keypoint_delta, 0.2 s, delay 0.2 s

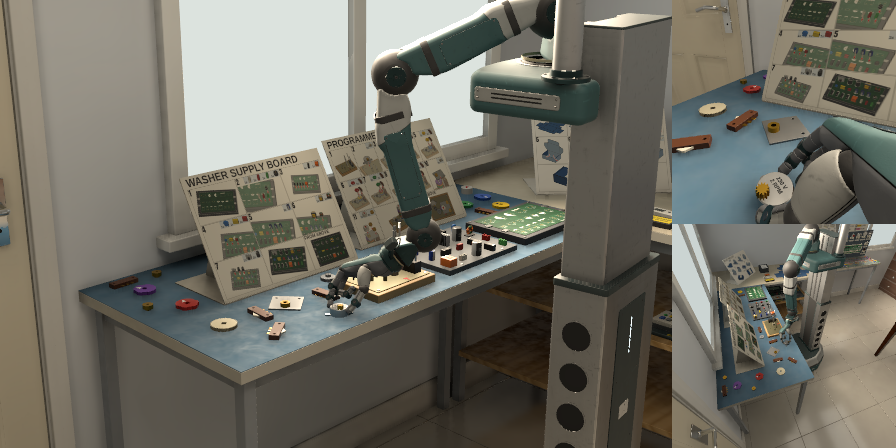R 5 825 1997, -42 76 -49, -76 0 66, 23, tips 15 21 124, 15 73 125, 6 43 74. Base. Camera 1625, 0 31 95, 100 1 0

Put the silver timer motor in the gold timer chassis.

R480485489540529528540529512t500502500i500497500m500500497
